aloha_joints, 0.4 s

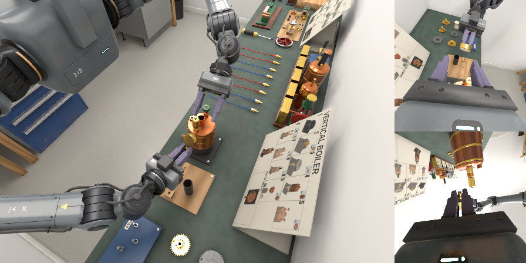R joints 91 62 -112 103 -2 39 73, 519 -127 234, 11 96 -25, -99 12 2, 12. L joints 108 38 -113 101 -16 29 -93, 533 -20 293, 3 -85 -53, -100 -5 1, 52. Torso joints 523. Base. Camera 701 -378 779, -27 50 -82, 89 45 -2
[1.887, 0.660, -1.972, 1.754, -0.283, 0.501, -1.620, 0.55, 1.587, 1.080, -1.949, 1.806, -0.036, 0.687, 1.276, 0.13, 0.523, 0.000, 0.000, 0.000]

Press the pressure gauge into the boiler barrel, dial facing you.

[1.851, 0.542, -1.949, 1.648, -0.239, 0.603, -1.666, 0.55, 1.564, 1.054, -1.930, 1.770, 0.004, 0.734, 1.270, 0.00, 0.523, 0.000, 0.000, 0.000]
